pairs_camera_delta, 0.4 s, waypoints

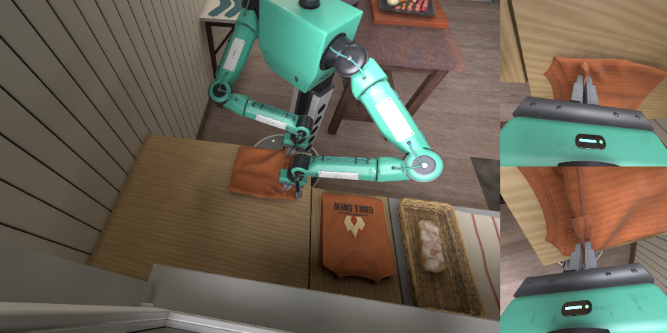R 189 -67 1190, -15 48 87, -97 -22 -5, 7. L 160 95 1095, -16 48 87, -97 -22 -6, 5. Base. Camera 1871, -1 -51 -86

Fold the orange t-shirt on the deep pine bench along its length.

R: position x=+2 y=+3 z=+4 grip=-2 | L: position x=+2 y=+2 z=+4 rotation rx=+0.0 ry=-0.1 rz=+0.1 grip=-5 | base forward=+0 left=+0 turn_left=+0.0
